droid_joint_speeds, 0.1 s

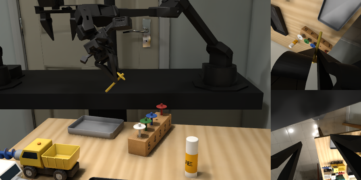R joints 64 11 76 1 93 66, 239 -96 253, -2 0 -100, 4 100 0, 66. L joints 56 46 44 -32 103 138, 432 105 160, 31 48 -82, -95 14 -27, 5. Camera 1174 210 349, -96 -7 -29, -6 100 -2

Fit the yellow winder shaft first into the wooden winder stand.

[0.00, 0.00, 0.00, 0.00, 0.00, 0.00, 0.00, 0.17, -0.16, 0.70, -0.95, -0.05, -0.55, 1.00]
